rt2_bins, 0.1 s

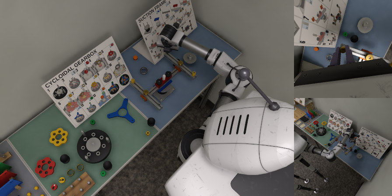R 714 -381 179, 19 -31 -93, -86 -51 0, 16. Base. Camera 215 292 1227, 31 -33 -89, -70 -71 1

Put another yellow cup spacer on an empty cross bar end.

0 128 128 121 128 128 128 255 128 128 128
